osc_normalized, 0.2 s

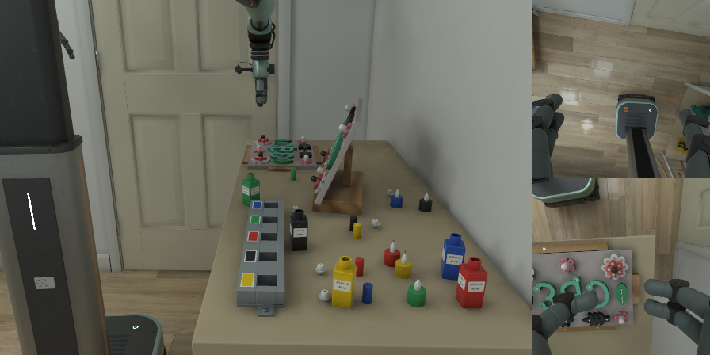R 339 -557 139, 0 -1 -100, 100 -10 1, 46, tips 0 -32 130, 12 31 131, -12 31 131. L 578 186 286, 0 0 -100, 0 -100 0, 126, tips 0 75 145, 12 -74 147, -12 -74 147. Base. Camera -1175 -477 420, 94 -6 -33, -7 -100 0

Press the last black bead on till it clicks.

[-0.074, 0.073, 0.087, 0.000, 0.000, 0.000, 0.27, 0.000, 0.000, 0.000, 0.000, 0.000, 0.000, 0.000, 0.000, 0.000, 0.000, 0.000, 0.000, 0.000, 0.000, 0.000, -1.00, 0.000, 0.000, 0.000, 0.000, 0.000, 0.000, 0.000, 0.000, 0.000, 0.000, 0.000, 0.000]
